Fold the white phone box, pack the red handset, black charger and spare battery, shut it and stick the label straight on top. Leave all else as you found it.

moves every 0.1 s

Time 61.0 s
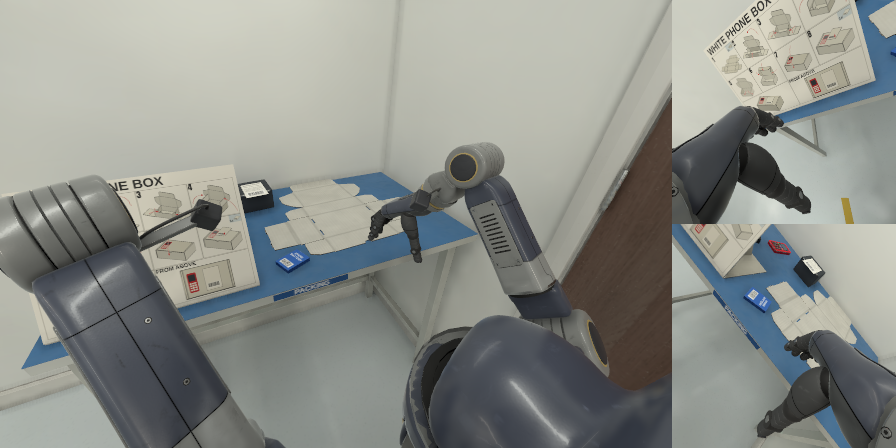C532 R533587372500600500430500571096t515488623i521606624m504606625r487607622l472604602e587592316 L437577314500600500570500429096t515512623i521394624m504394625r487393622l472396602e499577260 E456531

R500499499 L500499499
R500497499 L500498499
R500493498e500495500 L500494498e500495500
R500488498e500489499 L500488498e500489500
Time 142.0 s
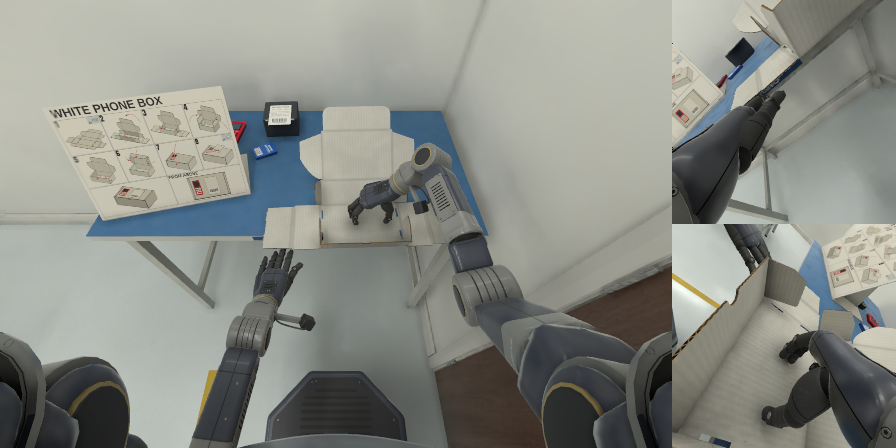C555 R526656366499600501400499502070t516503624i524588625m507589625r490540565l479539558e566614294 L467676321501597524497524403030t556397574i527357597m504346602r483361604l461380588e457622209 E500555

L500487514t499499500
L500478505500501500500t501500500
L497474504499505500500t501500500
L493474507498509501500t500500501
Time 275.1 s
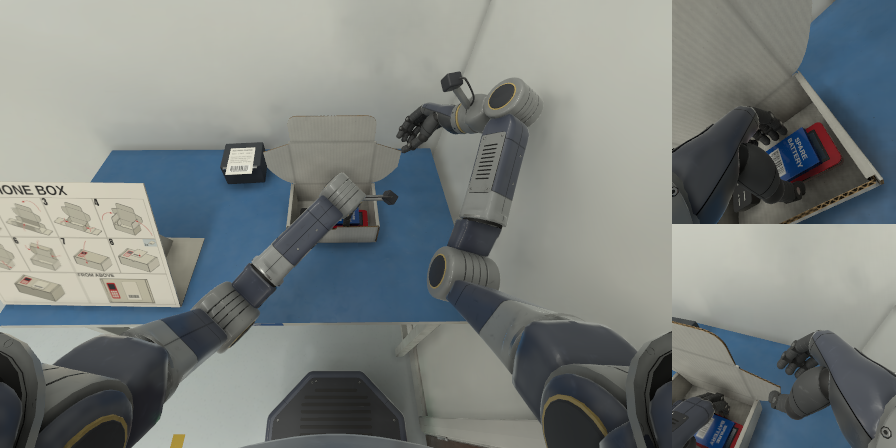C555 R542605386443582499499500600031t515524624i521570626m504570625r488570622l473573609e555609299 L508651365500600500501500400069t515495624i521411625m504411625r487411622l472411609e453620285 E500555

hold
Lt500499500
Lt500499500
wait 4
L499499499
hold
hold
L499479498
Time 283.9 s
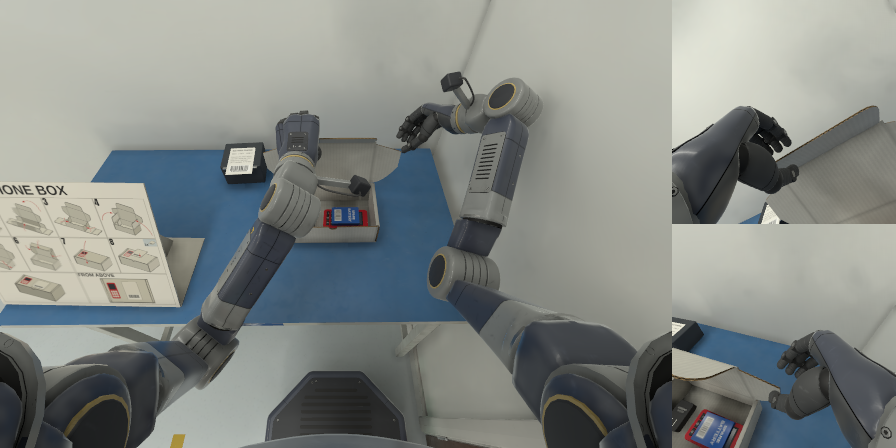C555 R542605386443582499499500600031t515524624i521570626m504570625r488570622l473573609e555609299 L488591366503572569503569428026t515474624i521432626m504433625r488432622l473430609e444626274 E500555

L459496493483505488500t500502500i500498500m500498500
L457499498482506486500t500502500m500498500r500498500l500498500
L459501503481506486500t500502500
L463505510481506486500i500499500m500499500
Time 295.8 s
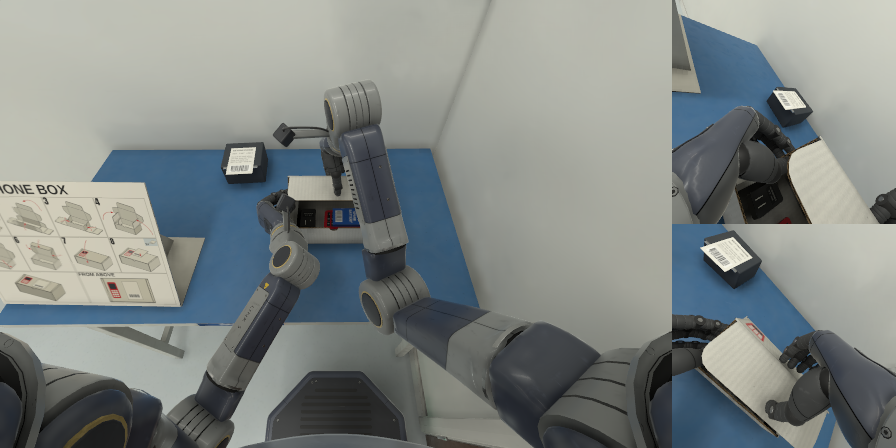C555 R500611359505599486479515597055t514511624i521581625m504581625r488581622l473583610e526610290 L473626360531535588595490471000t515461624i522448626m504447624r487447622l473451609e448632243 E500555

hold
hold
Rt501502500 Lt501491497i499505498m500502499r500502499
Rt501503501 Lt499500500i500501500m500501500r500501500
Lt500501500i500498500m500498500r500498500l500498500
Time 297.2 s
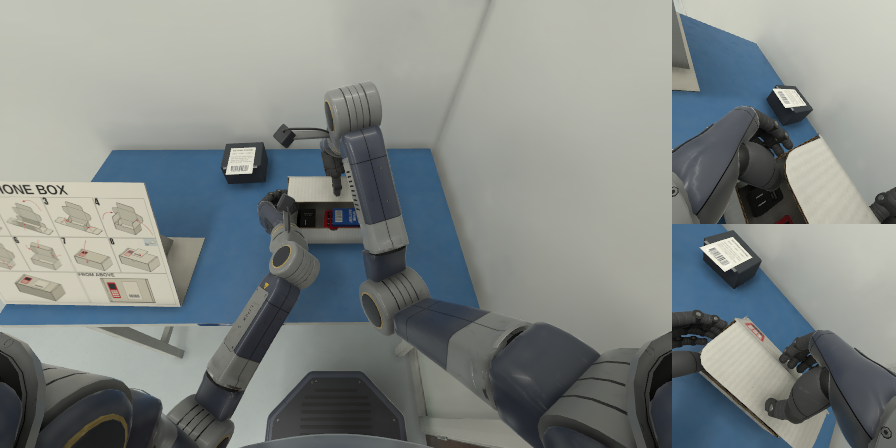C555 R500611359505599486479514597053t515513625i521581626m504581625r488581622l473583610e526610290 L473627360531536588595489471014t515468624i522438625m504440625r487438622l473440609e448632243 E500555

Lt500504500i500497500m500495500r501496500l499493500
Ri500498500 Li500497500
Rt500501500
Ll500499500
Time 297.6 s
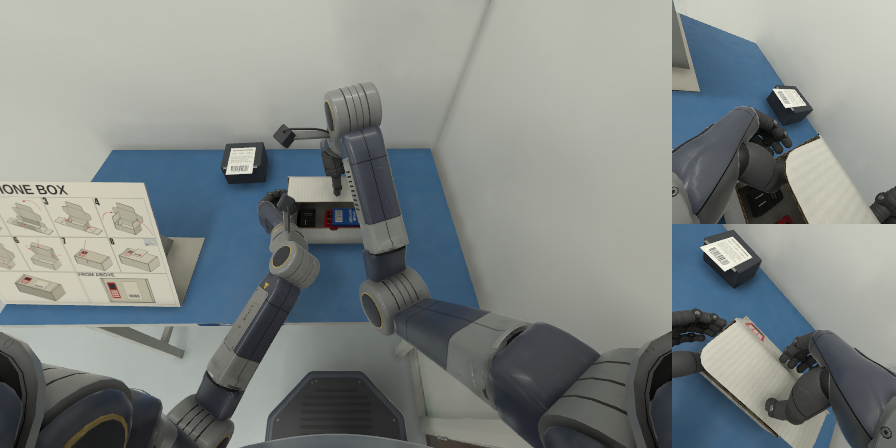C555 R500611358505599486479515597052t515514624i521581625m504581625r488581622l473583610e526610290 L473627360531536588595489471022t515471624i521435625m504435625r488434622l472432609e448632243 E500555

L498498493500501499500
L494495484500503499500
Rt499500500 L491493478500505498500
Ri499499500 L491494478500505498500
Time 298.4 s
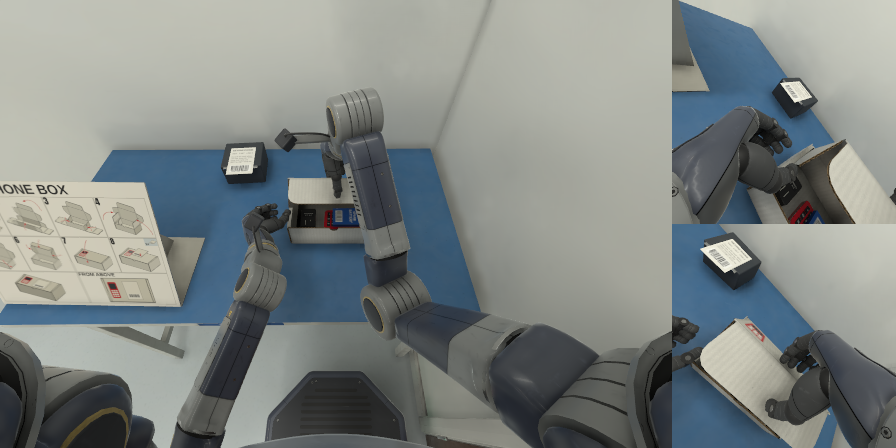C555 R500612358504599489479512597054t515513624i520581625m504582625r488582622l473584610e527612289 L467630350546536581589482458022t515472624i521435625m504435625r488434622l472432609e447630226 E500555

R501506495505500501500t500496500i501502500m500502500r500502500l500501500 L494522500498506497500
R500506495506500502500i501502500m500501500 L498519501499503498500
R500507496507500502500t500497500i501502500m500502500r500502500l500502500 L501517502
R501507496507500502500r500501500 L502516504
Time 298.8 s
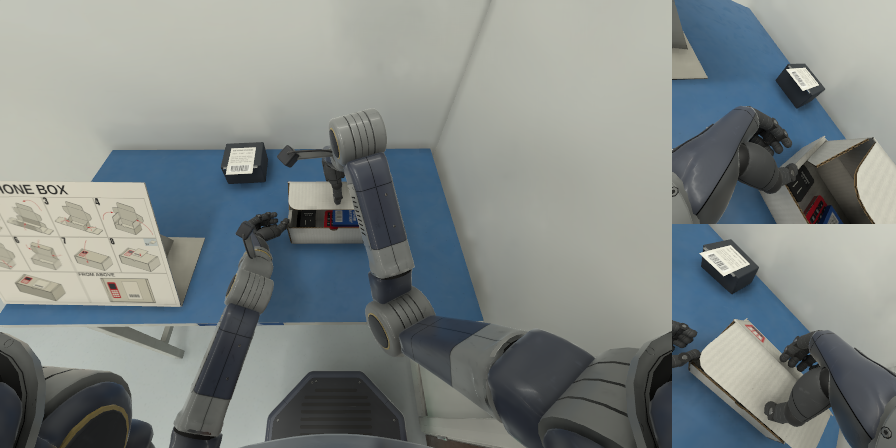C555 R500614357501600496479504598059t515510624i521583625m504583625r488584622l473585610e529617283 L466638351551536578586478454022t515472624i521435625m504435625r488434622l472432609e448629223 E500555

R501509495510500503500t500497501i500502500m500502500r500502500l500502500 L502511504
R501514496514500505500r500501500 L502507501t498499500
R502517497517499505500t500500501i500499500m500499500r500499500l500499500
R502517499518499506500t500503500i500499500 Lt494498500
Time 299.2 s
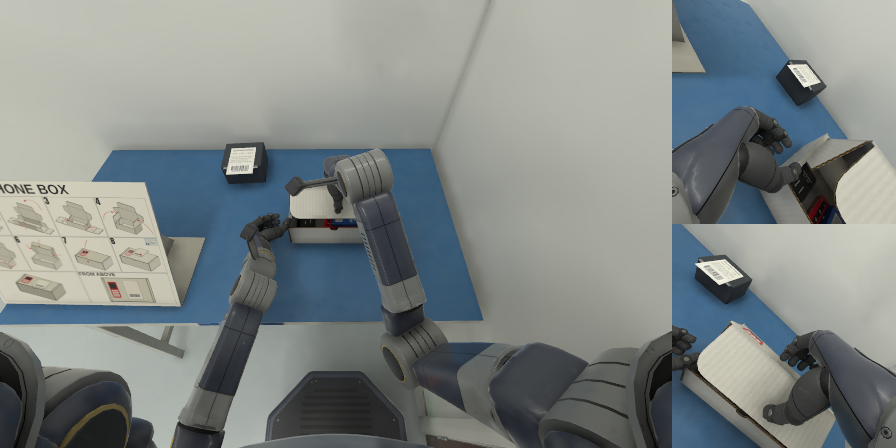C555 R500620356495599516479483596064t515506625i521585625m504585625r488585622l473587610e536625272 L466641353552535578586477453023t519472624i521435625m504435625r488434622l472432609e448629225 E500555

R502518500518500506500t500503500i500496500m500496500r500496500l500497500 Lt493499500
R502518500517500506500l500497500 Lt492499500
R502519498517500506500t500503500m500499500r500495500l500495500
R503522496517500506500t500506500i500498500 Lt491499500
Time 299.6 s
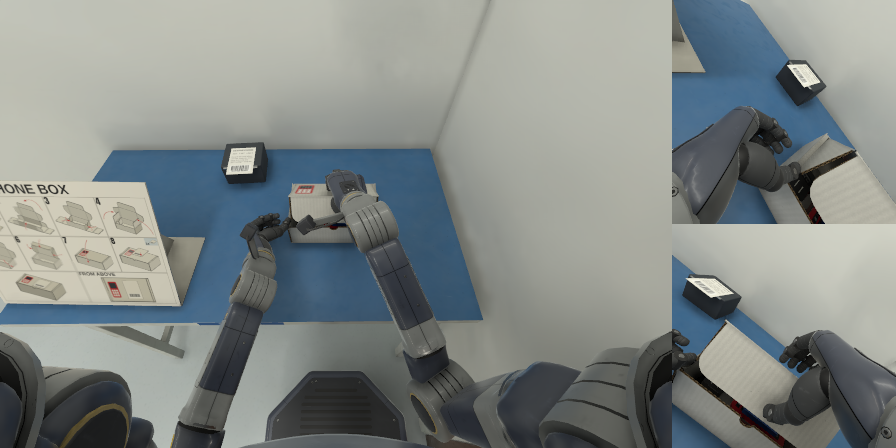C555 R500626357488592537481461590060t515506625i521581625m504581625r488582622l473584610e547631256 L466641353552535578586477453022t519472625i521435625m504435625r488434622l472432609e448629225 E500555

R502522493512499504500 Lt490499499
R501519491503499501500t500507500i500496500m500498500r500497500l500497500
R500513493494500498500i499494500m500497500r500497500 Lt489499499
R498512493487501496500r500499500
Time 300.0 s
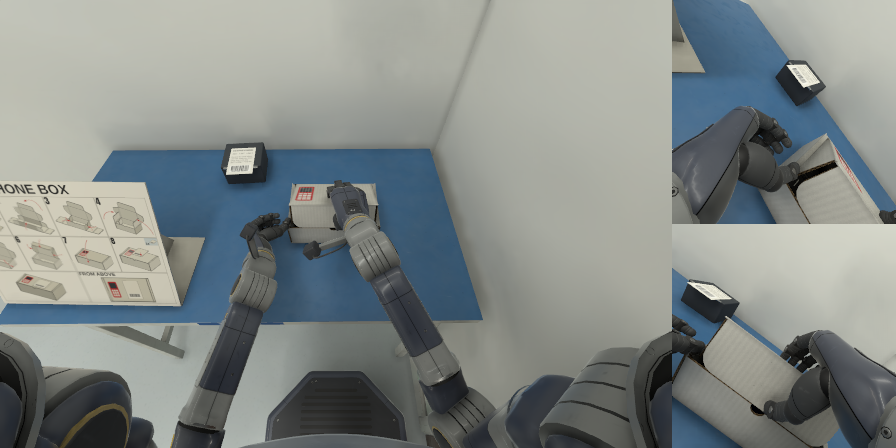C555 R501632355483586549482449584059t516510625i521585625m504584625r488581622l473580610e553632248 L466641353552535578586477453022t518471624i521435625m504435625r488434622l472432609e448629225 E500555

R498515491486501495500i500490500 Lt489499499
R499522488489500496500i500491500r500499499 Lt489499499
R499528487490499497500r500499499 Lt488499499
R499534487488499497500t500501500r501499500
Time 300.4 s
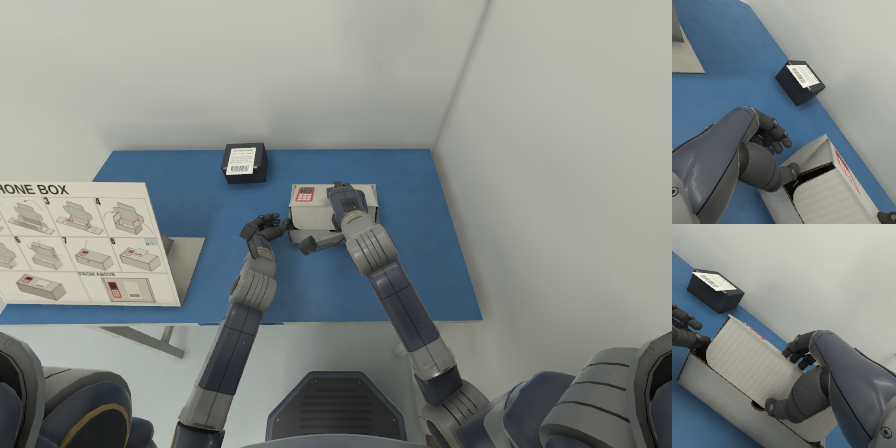C555 R501632352487591540482458589064t515514625i521593625m503593625r487588622l473578610e551632250 L466641353552535578586477453022t517471624i521435625m504435625r488434622l472432609e448629225 E500555

R499536489487499496500r501499500l500502500
Rr501498500 Lt488500499
Rr501498500l500501500
Rr501498501l500501500
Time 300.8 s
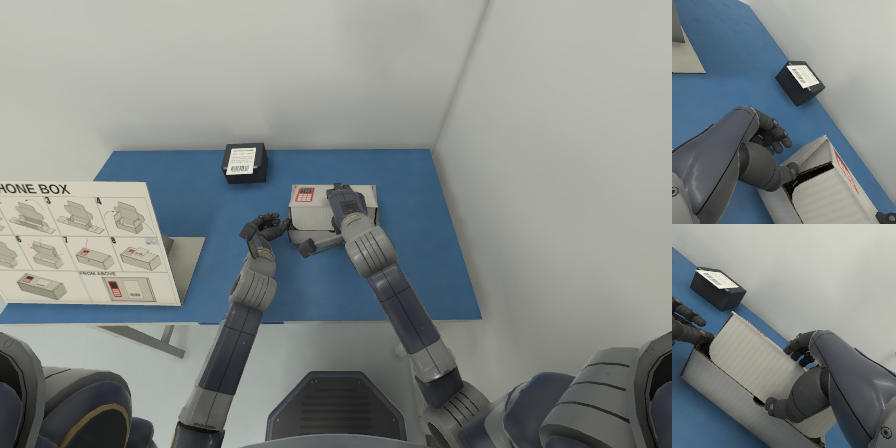C555 R501633352488591540482459589067t515515625i520597624m503597625r487593621l473582609e552632250 L466640353552534578586478453021t516471624i521435625m504435625r488434622l472432609e448629226 E500555

hold
hold
Rr500498500 Lt488501498
Rr500499500l499500500
L500507502
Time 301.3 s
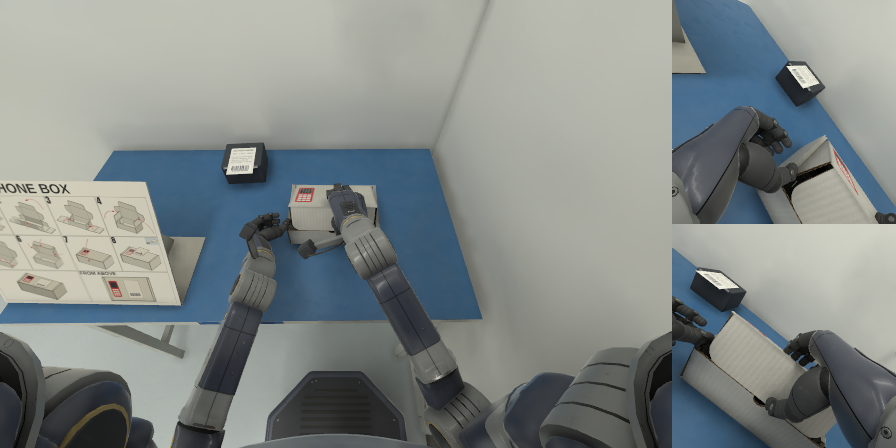C555 R501633351488591540482458589068t515515625i520597624m503597624r487594621l472583609e552632250 L466640353552534578586478453022t515472624i521435625m504435625r488434622l472432609e448629226 E500555

Rr500498500
Lt489501499
hold
Lt489501500
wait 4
Rr501498501
hold
hold
Rr500499500
Lt490500499
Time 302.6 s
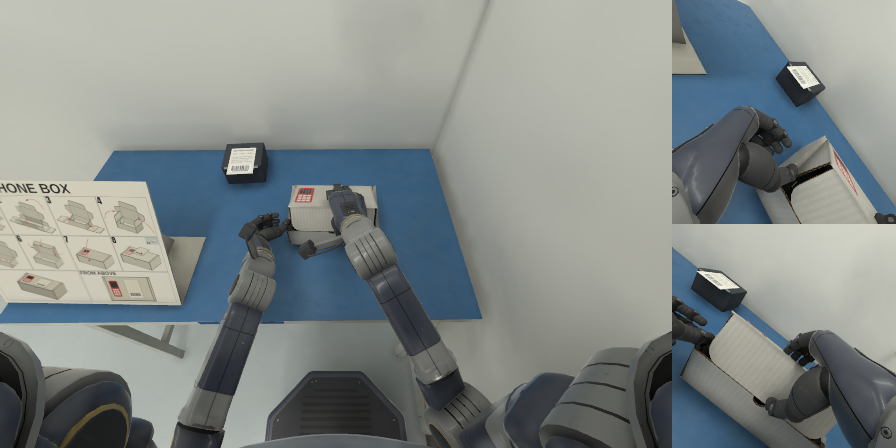C555 R501633351487591540482458589068t515515625i520597624m503597624r487594621l472583609e552632250 L466640353552534578586478453022t514472624i521435625m504435625r488434622l472432609e448629226 E500555

hold
hold
Rr500498500
Lt491500499
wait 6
Lt492501499
hold
hold
R499528499489500497500
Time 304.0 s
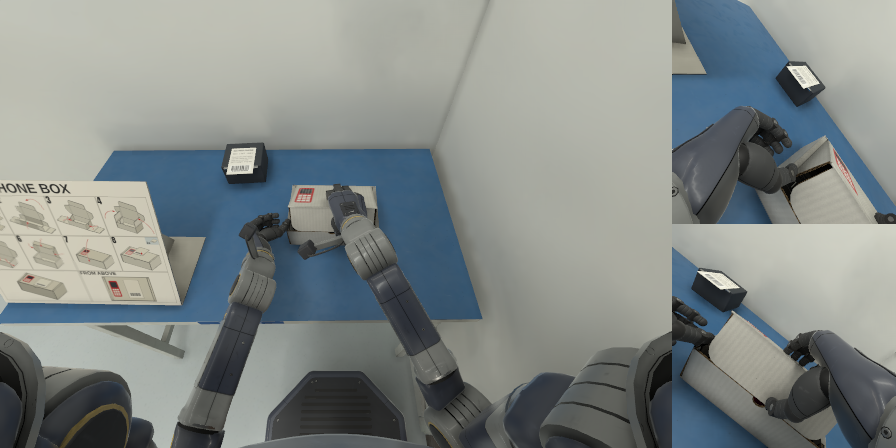C555 R501633351487591540482459589068t515515625i520597624m503597624r487594621l472583609e552632250 L466640353552534578586478453022t514472624i521435625m504435625r488434622l472432609e448629226 E500555

R499523500491500497500 Lt492500500
R499518502493500498500r500498501
R499513503494500498500r500498501
R499508503495500498500
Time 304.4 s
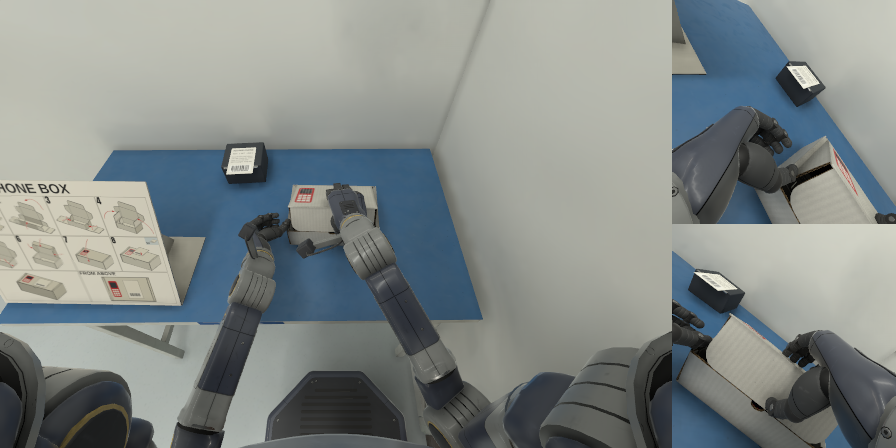C555 R501632352488590541483457589063t515514625i520593625m503593625r487592622l472583609e552632250 L466640353552534578586478453023t514473624i521435625m504435625r488434622l472432609e448629225 E500555

R499504503497500499500r500499500
R499500503499500500500t500499499i500490500m501492499l501502500 Lt493499499
R499497503500500500500t500497500i500496500m501497500r500497500l501501500
R499496503500500500500t500495500i501500500m500501500r500497500l500505500 Lt493498499
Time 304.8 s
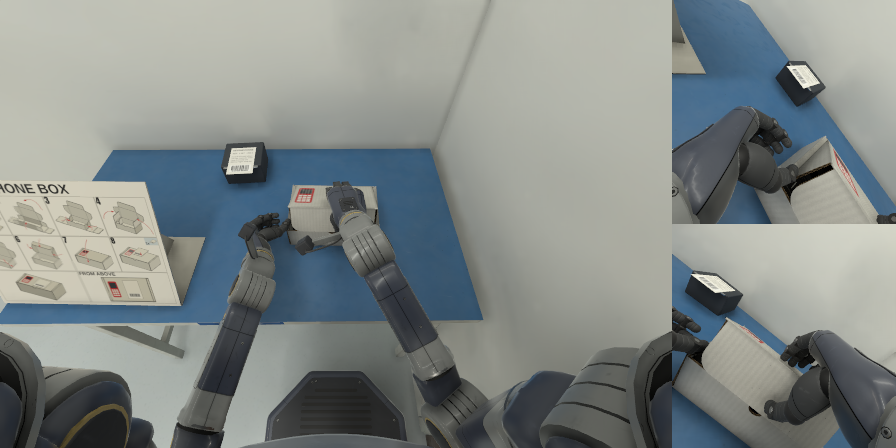C555 R500631352488590542483457589060t515510624i520584625m504584625r487590622l473585609e551632251 L466640353552535578585477453023t515473624i521435625m504435625r488434622l472432609e448629225 E500555

R500495504501500501500t499500500i501500500m500501500r500494500l500502500 L501506500499500501500t493498500
R501497505 Lt493498500
R501499505501500501500t500501500i500496500m500496500l500496500
R502500504503500501500t500509500m500498500r500494500l500495500
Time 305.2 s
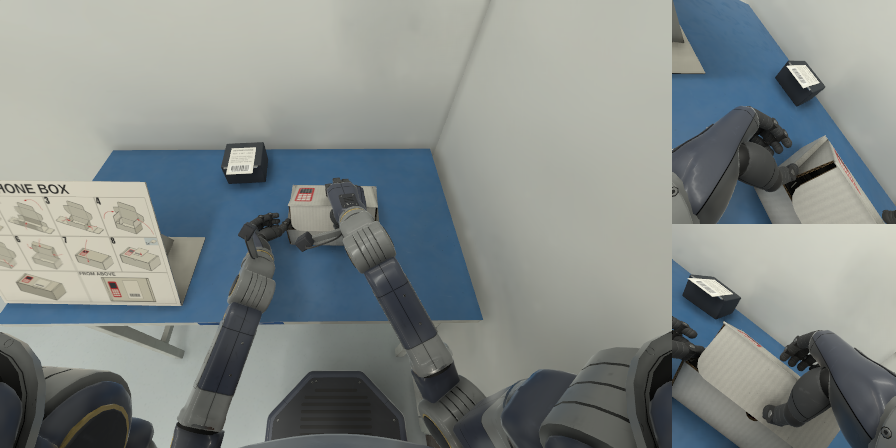C555 R500629354487590543483456588065t515505624i521584625m504585625r487585622l473587609e550632252 L466640353552534578585477453022t515472625i521435625m504435625r488434622l472432609e448629225 E500555

R502501504504500501500
R502503505507500502500t500511500i500497500m500499500r500494500l500496500 Lt494498499
R502505505509500503500t500509500i500497500m500498500r500496500
R502504503506500503500
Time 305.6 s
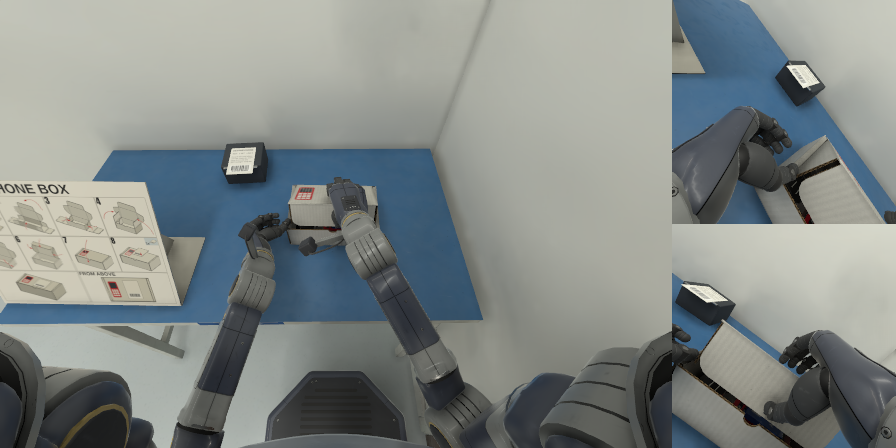C555 R501629355484585551485447584056t516510624i521580625m504582625r487578622l473580609e553632248 L466640353552534578585477453022t515472625i521435625m504435625r488434622l472432609e448629225 E500555

hold
R500502502501500500500
hold
hold
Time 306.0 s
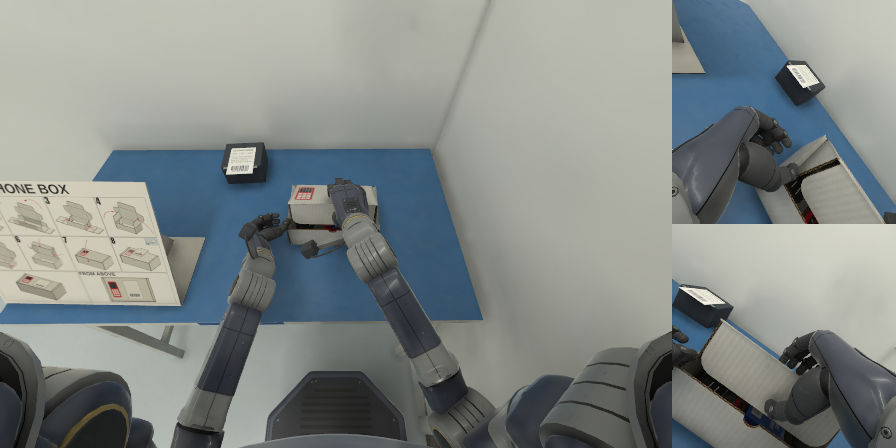C555 R501630356484584552485446583053t516512624i521578625m504581625r487577622l473580609e553632248 L466640353552535578585477453022t516472625i521435625m504435625r488434622l472432609e448629225 E500555

R500505499500500500500 L501506501
R500509496498500500500 Lt494499499
R499510496494501498500t500506500i500496500m500496500r500496500l500496500
R499510497491501497500i500494500
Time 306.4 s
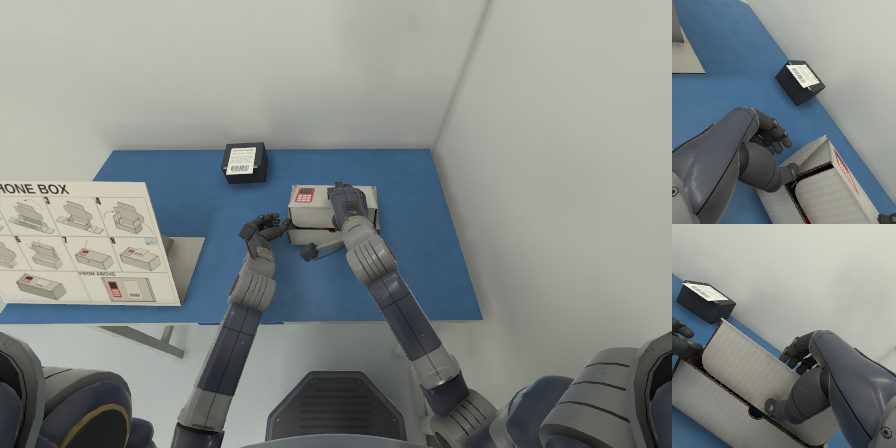C555 R501632354485586549485449585053t516513624i521580625m504581625r487577622l473579609e553632247 L466640353552535578585477453022t516472624i521435625m504435625r488434622l472432609e448629225 E500555

R499508498493500498500r500498499
Rt499507499r500498499
hold
Rr500499500
R500503500498500499500t500505500i500497500m500499500 Lt493499500
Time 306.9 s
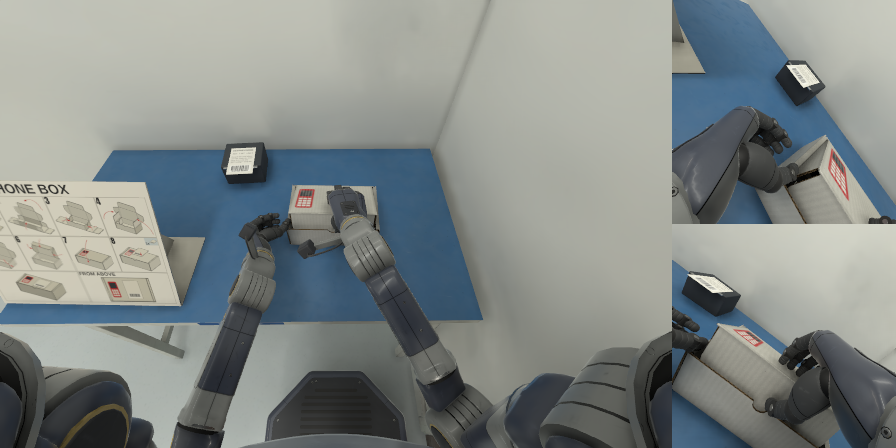C555 R501633353486589544485454587050t516514624i521578626m504579626r487574621l473576609e553632249 L466641353552535578585477453022t516472624i521435625m504435625r488434622l472432609e448629225 E500555

R499503498494500498500t500501500i500499500
R498503496490500497500t500499500i500501500m500501500r500501500l500501500
R498505494490500497500t500496500i500502500m500501500r500502500l500502500
R498507492493500498500t500499500i500499500m500499500r500501500l500501500
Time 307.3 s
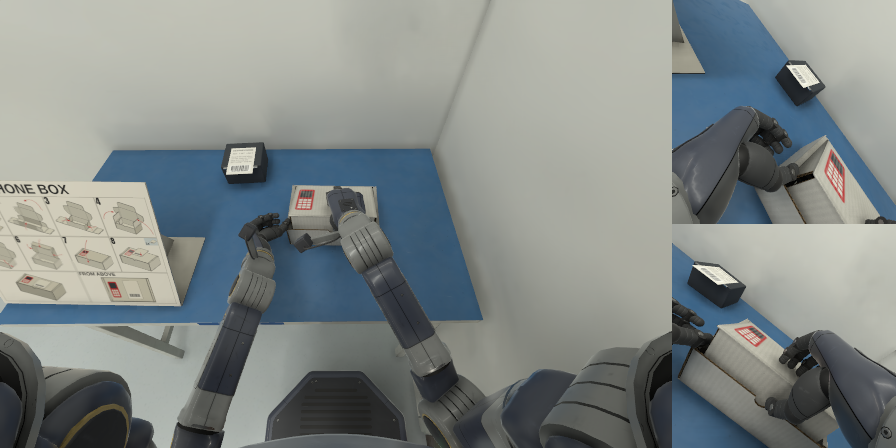C555 R500634352489593536484462591051t516514624i521580626m504581626r487575621l473576609e550632252 L466640353552535578585477453022t516472625i521435625m504435625r488434622l472432609e448629225 E500555

R499512491497500499500i500498500m500498500
R500515491500500500500t499502500i500500499m501499499r500501500l500502500
R500517493499500500500t500509499i500496499m501496498l500501500
R500516494495500499500m501495499l500502500
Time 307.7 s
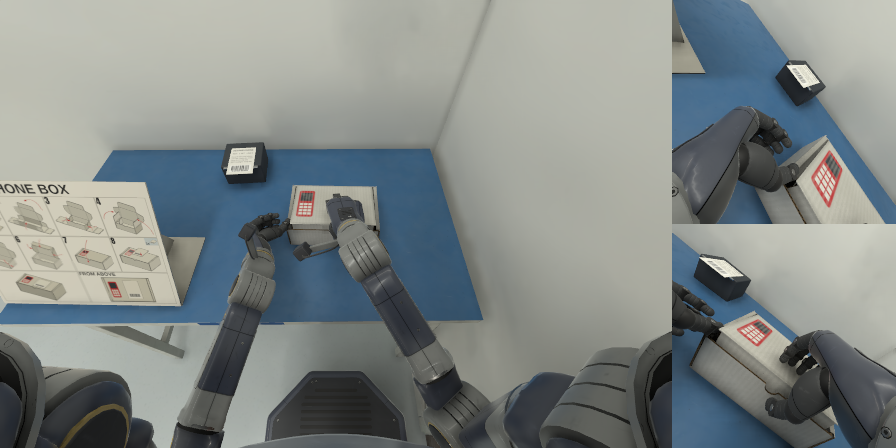C555 R500638348490594534484465592054t515515624i521582625m504586625r487578621l473579609e552632249 L466641353552534578585477453022t516472625i521435625m504435625r488434622l472432609e448629225 E500555

R500512496t500508499i500495500
Rt500507499i500495500m500494500
Rt500507499i500495500m500494500r500499500
Rt499493501i500501500m500494500r500501500
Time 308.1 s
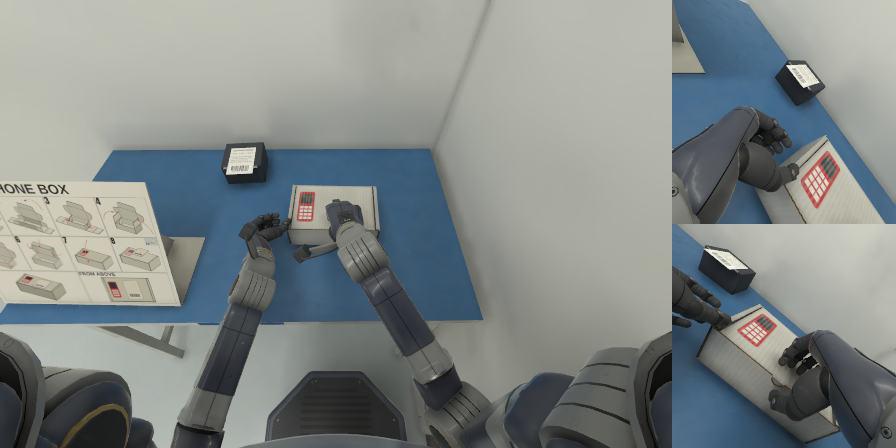C555 R500641347491595531484468593038t516525623i521575625m504581625r487577621l473579609e552632249 L466640353552535578585477453023t516472625i521435625m504435625r488434622l472432609e448629225 E500555

Rm500494500 Lt493498499
R500500500 L500505501
R501490499m499494500 L500499501
R502479498499500500500t500501500i500498500m500494499r500498500l499498500 L500493500
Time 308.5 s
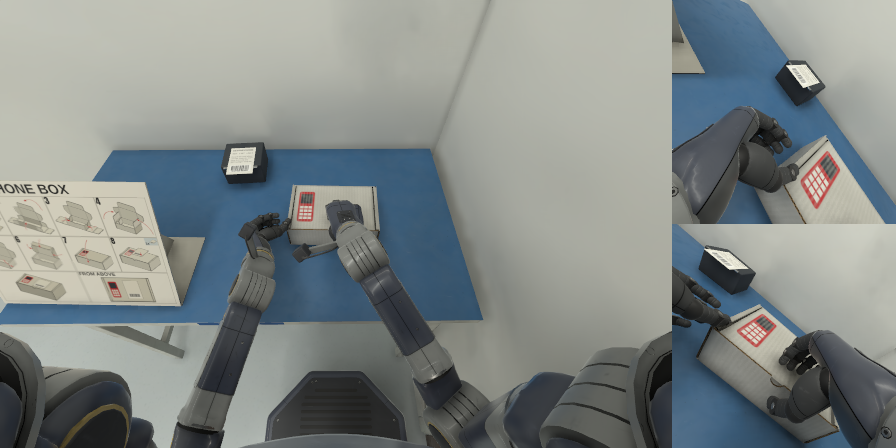C555 R500639347491595530484469594046t514517624i521578625m504576625r487578621l473579609e552632250 L466640353552535578585477453023t515472624i521435625m504435625r488434622l472432609e448629225 E500555

R506477502498500500500t501505500i500499500m500500499 L501488500t494498499
R510482506497501499500t501511499i500495500m500500499r500495500l500496500 L499485499501500502500t497502499i500497500m500497500r500497499l500497500
R514488510496501499500t500501500i500499500m500501500 L488485497505502510500t502504500
R517492512495501499500t501509498i500494499m500496500r500494500l500495500 L476487495509505519500t505505501i500497500m500497501l500496500
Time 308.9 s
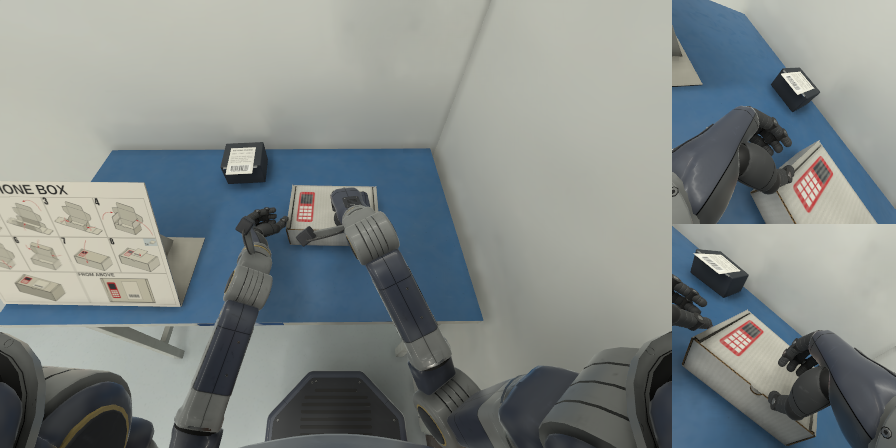C555 R504632349492596526484473595036t515524624i521574625m504575624r487574621l473576609e548631255 L464635352550537578586484452025t509473623i521432625m504433625r488432621l473430609e448629224 E500555

R518494513494502499500t500500501i500498501m500498501r500497500l500498500 L472492499509505524500t505503501l500498500
R518494514494502498500t500502501i500497501m500496501r500495500l500496500 L471495505508504525500m500499500
R518494515495502498500t499500501i500497501m500496501r500496500l500495500 L471499510506503525500t502500500
R518494514495502499500t500504500i500494500m500495500r500495500 L472501512505503526500t501500500
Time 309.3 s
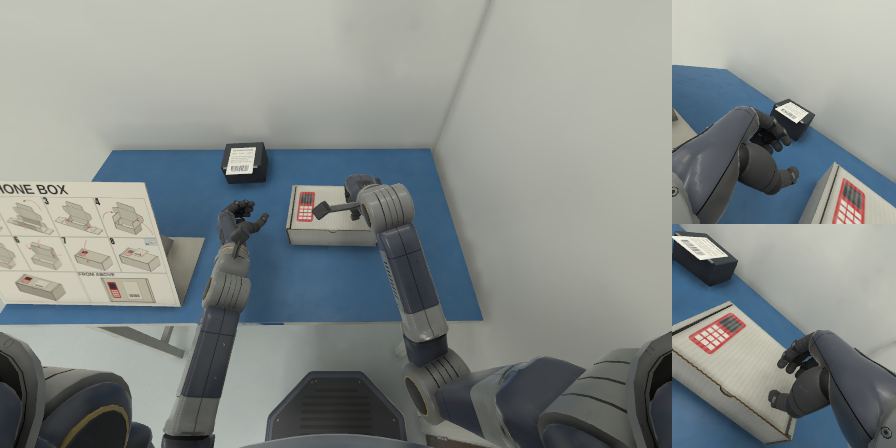C555 R512629355495598517486482597031t515525625i521571626m504571626r487568621l473571609e544629263 L451633354541545579581522446030t514476624i521431625m504431625r488431621l473428609e448629222 E500555

R518494514495501499500t500505500i500493500m500494500r500495500l500495500e490493519 L473501513504502526500
R518494514495501499500t500505500i500494500m500494500r500495500l500495500 L475501514504502526500
R517494513495502499500t500504500i500494500m500495500r500495500l500495500 L479503517504503526500
R518494513495502498500t500504500i500493500m500494500r500495500l500494500 L484504521504503525500
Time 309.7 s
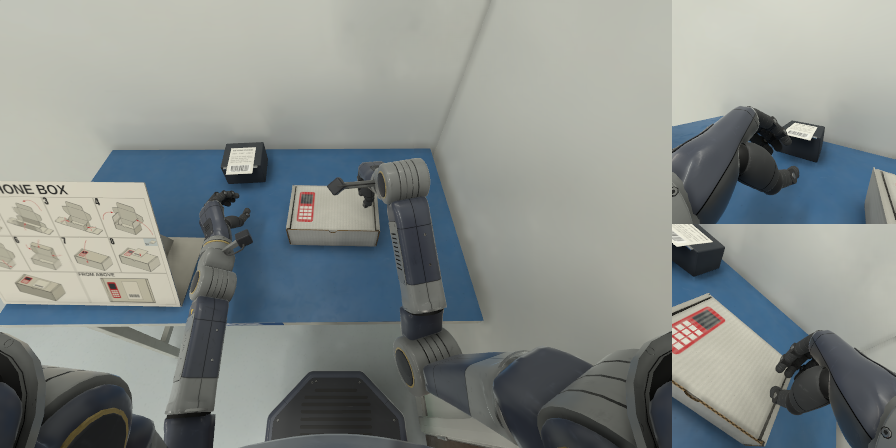C555 R520627361497600509488490599018t515530625i521563626m504564626r487562621l473565609e540626272 L439634361524554581563555445030t515476624i521431625m504431625r488431621l473428609e449630228 E500555

R517495513495501499500t500505500m500494500r500495500l500495500 L489505523503503523500
R516495512495501499500t500505500m500495500 L492506523502504521500
R515495511496502499500t500505500i500493500m500494500r500495500l500494500 L495506523502504521500
R515495511496502499500t500505500m500494500r500495500l500494500 L494505524503503521500
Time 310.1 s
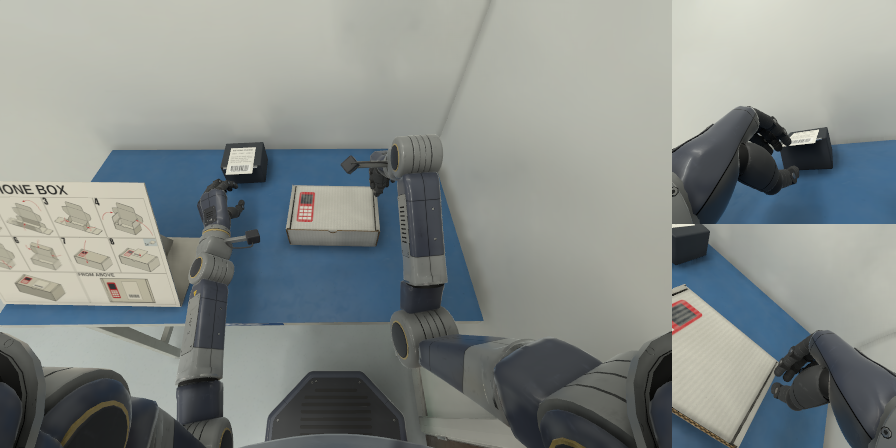C555 R526625366499600503490497599008t515535625i521558626m504558626r487558621l473560609e539622280 L435637370512557581541572444030t515476624i521431625m504431625r488431621l473428609e451632238 E500555

R514495510496501499500t500505500i500493499m500494500r500495500l500494500 L494506525504503522500e497501528
Rt500505500m500495500r500496500l500496500 L494507528504503524500
Rt500504499i500496499m500498499 L491507527503502523500
R500499499t501515495i499491497m500496498 L499504516502502514500
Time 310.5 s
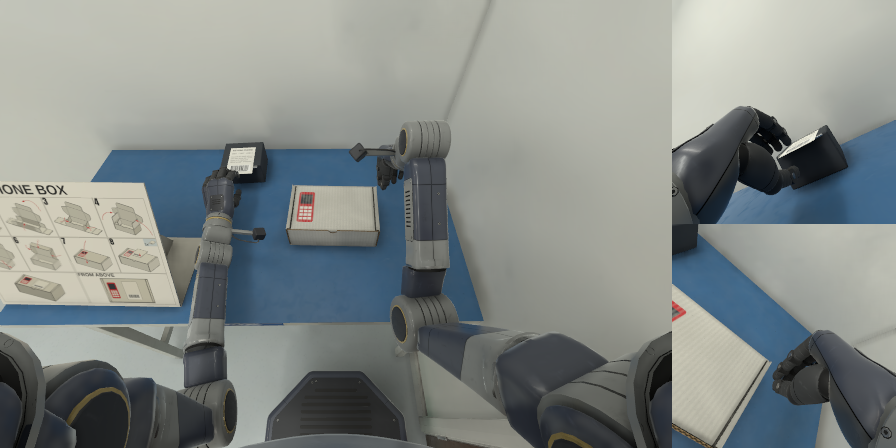C555 R531624369500600498491502600000t515540625i521551626m504551626r487552622l473554610e539619284 L432640382496554584511584446030t515476624i521431625m504431625r488431621l473428609e449632251 E500555

Rt503528487i498484493m501492496
Rt502518492i499489495m500495498
Rt501507498i499494498m500499500
Rt500499500i497499499m499500500
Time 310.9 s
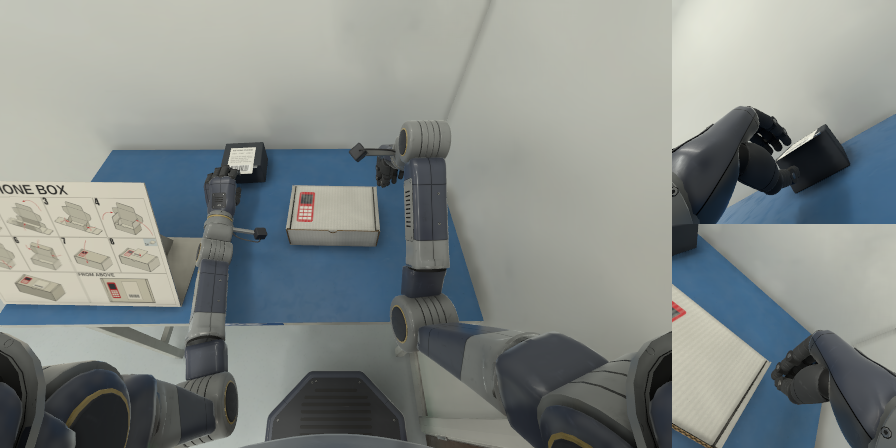C555 R531623370500600498491502600000t515545623i523551626m504549625r487551622l473553610e539619284 L431641385493553585504585447030t515476624i521431625m504431625r488431621l473428609e449632253 E500555

hold
R501500499t500500499i499498499
R501500498
Rt501504499m501500500
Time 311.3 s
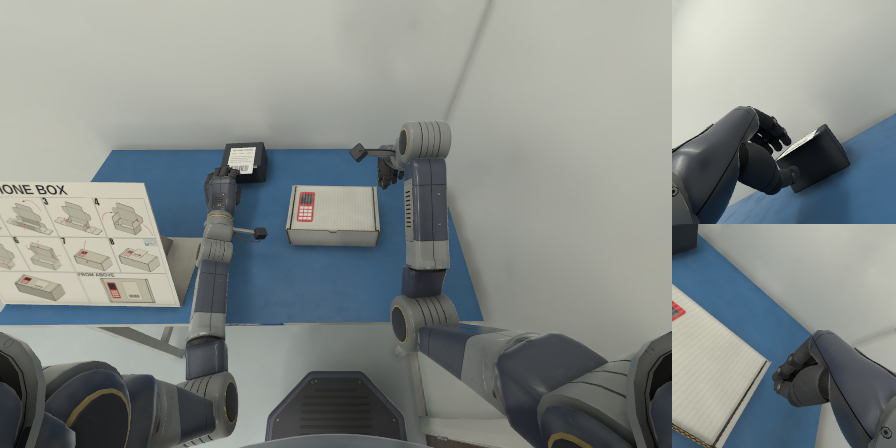C555 R531624369500600498491502600000t514540624i521549625m503549625r487551622l473553610e539619284 L431641385493553585504585447030t515476624i521431625m504431625r488431621l473428609e449632252 E500555

Rt501505499
hold
Rt501504498
Ri501501500
hold
Lt500499500i500501500m500501500r500501500l500501500
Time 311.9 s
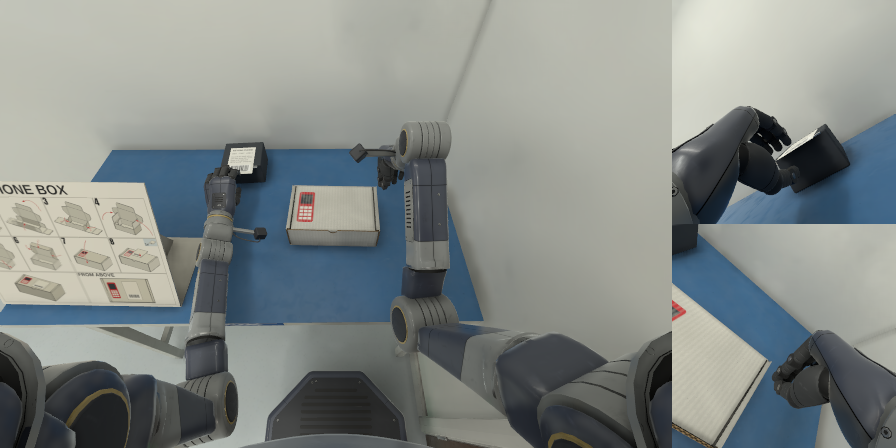C555 R531624369500600498491502600000t514540624i522549625m504550625r487551622l473553610e539620284 L431641385493553585504585447030t515476624i521431625m504431625r488431621l473428609e449632252 E500555

L500499506t500496499i500502500
L499499515t500499500i500501500r500500501
L499499520t500496500i500502500r500501500l500502500
L499500519t500501500i500501500r499500500l500501500
